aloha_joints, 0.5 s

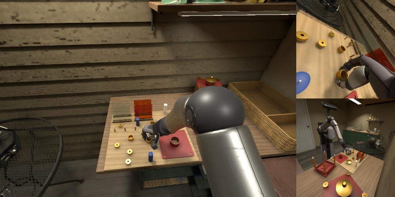R joints 130 -8 5 98 90 -21 -118, 536 -14 25, -1 0 -100, 71 70 0, 25, tips 13 20 105, 20 58 105, 6 57 106, -8 34 56. Torso joints 738. Base. Camera 138 -3 594, 79 -2 -61, -2 -100 0
[2.265, -0.142, 0.092, 1.705, 1.569, -0.373, -2.064, 0.31, 0.013, 0.020, 0.105, 0.020, 0.058, 0.105, 0.006, 0.057, 0.106, -0.008, 0.034, 0.056, 0.738, 0.000, 0.000, 0.000]

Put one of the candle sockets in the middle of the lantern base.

[2.265, -0.142, 0.091, 1.705, 1.569, -0.374, -2.064, 0.28, 0.013, 0.019, 0.105, 0.020, 0.050, 0.105, 0.006, 0.057, 0.105, -0.008, 0.033, 0.055, 0.738, 0.000, 0.000, 0.000]
